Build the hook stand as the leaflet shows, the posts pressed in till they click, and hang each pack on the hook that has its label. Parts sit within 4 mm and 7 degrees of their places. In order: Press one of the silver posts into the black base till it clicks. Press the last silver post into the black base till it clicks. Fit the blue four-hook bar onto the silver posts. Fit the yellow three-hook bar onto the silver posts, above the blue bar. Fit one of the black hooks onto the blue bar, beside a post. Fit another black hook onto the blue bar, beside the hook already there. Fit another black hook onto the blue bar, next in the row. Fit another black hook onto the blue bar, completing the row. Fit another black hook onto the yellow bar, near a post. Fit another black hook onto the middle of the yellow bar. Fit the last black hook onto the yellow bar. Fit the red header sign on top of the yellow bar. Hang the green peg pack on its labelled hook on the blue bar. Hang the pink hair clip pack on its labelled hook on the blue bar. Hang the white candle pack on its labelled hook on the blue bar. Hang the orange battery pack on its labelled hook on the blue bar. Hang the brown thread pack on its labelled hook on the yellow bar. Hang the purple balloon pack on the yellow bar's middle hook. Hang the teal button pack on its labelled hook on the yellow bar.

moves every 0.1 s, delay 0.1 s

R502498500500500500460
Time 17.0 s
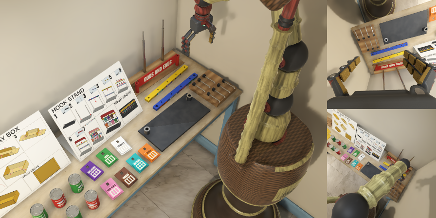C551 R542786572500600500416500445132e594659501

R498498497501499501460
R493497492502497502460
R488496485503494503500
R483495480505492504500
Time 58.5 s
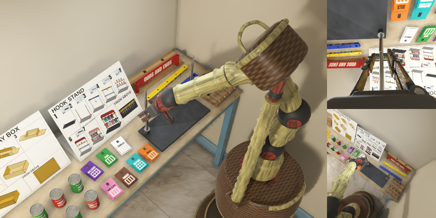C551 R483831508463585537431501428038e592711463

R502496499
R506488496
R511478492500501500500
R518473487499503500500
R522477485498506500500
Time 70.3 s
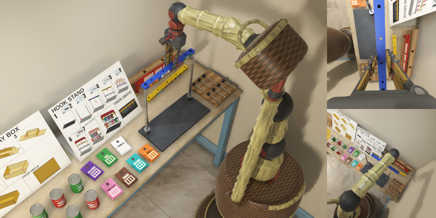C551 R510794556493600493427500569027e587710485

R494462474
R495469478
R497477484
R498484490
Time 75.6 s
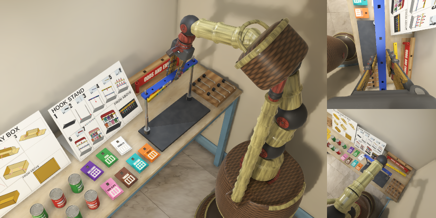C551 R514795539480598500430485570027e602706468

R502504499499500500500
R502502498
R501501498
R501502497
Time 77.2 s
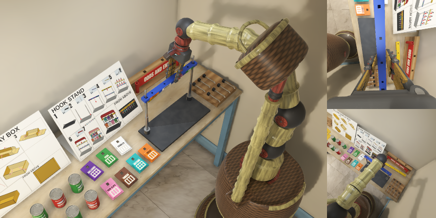C551 R513800539487599498429492570027e598707472

R500502500497500497500
R501502500
hold
hold
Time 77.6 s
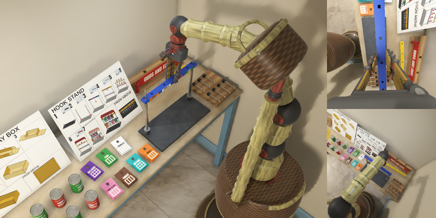C551 R513801539493600493429500570027e594708476

hold
hold
hold
R502507499
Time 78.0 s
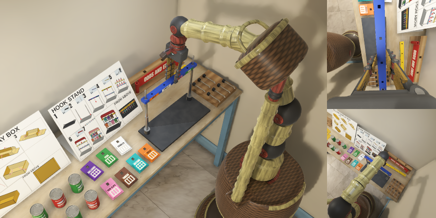C551 R513802539493600493429500570027e593708476

R502516499
R502524499
R501526500
R501528500
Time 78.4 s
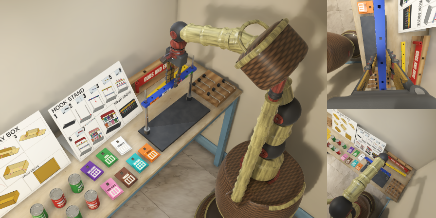C551 R513810539493600493428500570027e592709477

R502528499
R502528499
R502526500
R502522500
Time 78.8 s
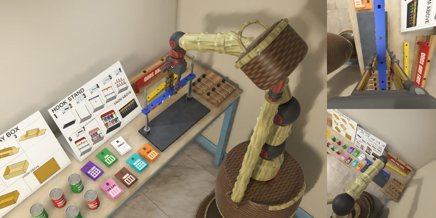C551 R513824539493600493428500570027e589711480

R501517499
R501512499
R501508499
hold
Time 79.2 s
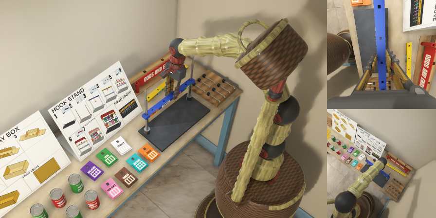C551 R513830539493600493428500570027e587712481

hold
hold
R501500500500500500511
hold
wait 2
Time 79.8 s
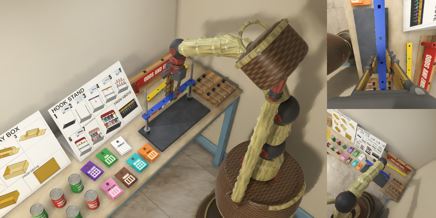C551 R513831539493599493428500570027e587713482

hold
hold
R502497499
hold
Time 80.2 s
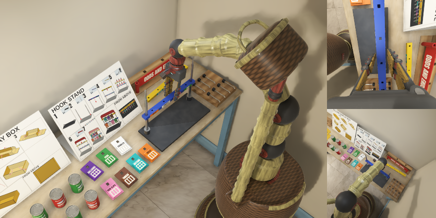C551 R513831539493599493428500570038e587713482

R502493500
R502485502
R500478509501500499500
R496477521502499498500
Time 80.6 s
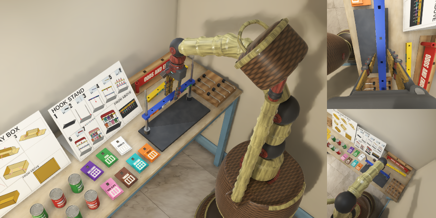C551 R513827540493600493428500570038e588712481

R492486534503498497500
R491500544504497497500
R494514548505497496500
R498524546506497495500
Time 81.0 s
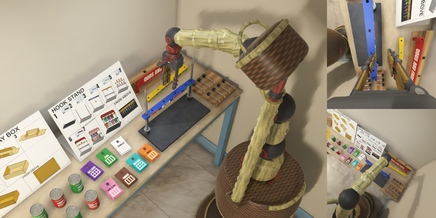C551 R509824555498600497426500568038e580716491

R500530542505497496500
R499533540504497498500
R497534539503498499500
R494535537
